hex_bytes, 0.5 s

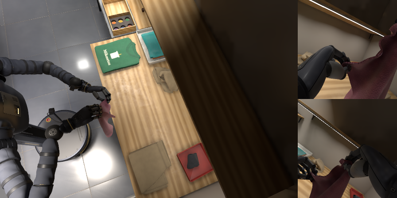R -203 896 235, 54 74 39, 62 -67 41, 0, tips 18 50 120, 21 62 127, 4 55 125, -13 50 122, -27 53 110. L -186 1038 319, 54 37 -75, -83 39 -41, 0, tips 16 -47 121, 22 -58 125, 4 -57 124, -13 -53 122, -28 -55 109. Base. Camera 2136, 7 95 32, 100 -7 0

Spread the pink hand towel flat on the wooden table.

7E47378C68038837EAFFF8008008008008008008008008008008008008008008008B672552A8A94FCAB6FFF800800800800800800800800800800800800800800800800800800
